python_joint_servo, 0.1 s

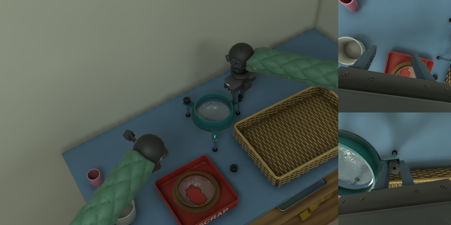R joints 65 34 -74 67 -109 83 23, 953 -292 100, 0 0 -100, 14 -99 0, 24. L joints 62 41 -76 105 48 -76 -112, 825 139 169, 41 -6 -91, 5 -99 9, 80. Torso joints 841. Camera 108 327 1288, 59 -23 -77, -47 -88 -9
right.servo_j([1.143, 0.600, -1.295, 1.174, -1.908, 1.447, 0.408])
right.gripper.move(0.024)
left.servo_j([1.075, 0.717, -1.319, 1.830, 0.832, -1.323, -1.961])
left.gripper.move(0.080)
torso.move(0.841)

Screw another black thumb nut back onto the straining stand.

right.servo_j([1.121, 0.594, -1.253, 1.173, -1.937, 1.466, 0.911])
right.gripper.move(0.014)
